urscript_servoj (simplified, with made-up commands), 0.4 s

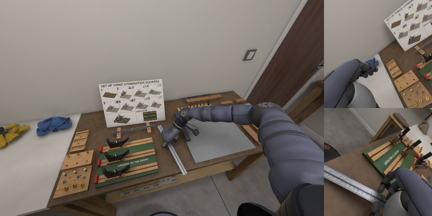R joints 74 42 -105 85 121 -51 -83, 472 -148 27, -1 0 -100, -29 96 0, 11, tips 18 28 107, 18 64 108, 6 45 63, -10 41 57, -22 41 52. L joints 102 97 -67 133 91 -86 37, 372 371 389, 0 0 -100, -100 0 0, 96, tips 15 12 123, 21 -106 124, 4 -106 125, -13 -107 122, -28 -104 102. Torso joints 802. Base. Camera 131 -19 658, 71 -18 -68, -24 -97 0
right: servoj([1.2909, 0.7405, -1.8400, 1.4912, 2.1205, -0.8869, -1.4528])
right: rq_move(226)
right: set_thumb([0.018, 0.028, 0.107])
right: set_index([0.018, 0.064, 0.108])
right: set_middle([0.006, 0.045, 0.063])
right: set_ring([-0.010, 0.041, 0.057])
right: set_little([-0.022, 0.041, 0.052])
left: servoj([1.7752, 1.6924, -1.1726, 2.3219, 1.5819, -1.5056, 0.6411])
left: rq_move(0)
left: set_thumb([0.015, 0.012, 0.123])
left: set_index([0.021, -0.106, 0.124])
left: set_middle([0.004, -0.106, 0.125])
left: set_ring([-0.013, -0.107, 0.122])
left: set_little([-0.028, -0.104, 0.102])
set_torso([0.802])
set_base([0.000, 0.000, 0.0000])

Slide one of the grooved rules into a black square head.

right: servoj([1.3034, 0.8338, -1.8666, 1.5859, 2.0489, -0.7069, -1.1936])
right: rq_move(255)
right: set_thumb([0.017, 0.033, 0.104])
right: set_index([0.019, 0.058, 0.106])
right: set_middle([0.006, 0.044, 0.064])
right: set_ring([-0.010, 0.042, 0.056])
right: set_little([-0.022, 0.042, 0.051])
left: servoj([1.7749, 1.6934, -1.1734, 2.3214, 1.5816, -1.5041, 0.6398])
set_base([0.000, 0.000, 0.0003])
